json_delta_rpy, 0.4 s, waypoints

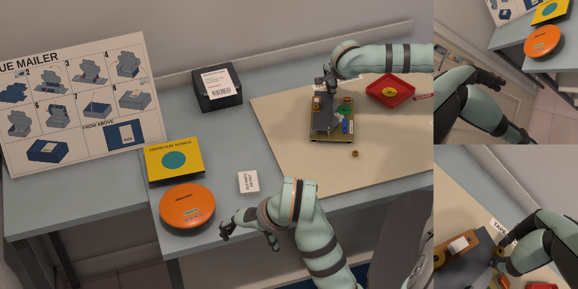R 407 -514 66, -1 -1 -100, 54 -84 0, 8, tips 13 25 104, 13 53 106, 6 38 52. L 391 102 194, 0 0 -100, -100 0 0, 81, tips 13 10 103, 18 -89 104, 3 -89 105. Base. Camera 83 775 1222, 33 -62 -71, -92 -40 -8

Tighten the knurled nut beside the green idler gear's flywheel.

{"right": {"position": {"x": -1.4, "y": 1.1, "z": -0.4}, "rotation": {"roll": 0.9, "pitch": 0.1, "yaw": 48.8}, "grip": 0.13, "thumb": {"thumb_x": 0.1, "thumb_y": -1.3, "thumb_z": 0.0}, "index": {"index_x": 0.0, "index_y": 1.4, "index_z": -1.0}, "middle": {"middle_x": 0.0, "middle_y": 0.1, "middle_z": 0.0}}, "left": {"position": {"x": 0.0, "y": 0.3, "z": 0.0}, "rotation": {"roll": 0.0, "pitch": -0.1, "yaw": 0.0}}, "base": {"forward": -0.1, "left": 0.0, "turn_left": 0.0}}
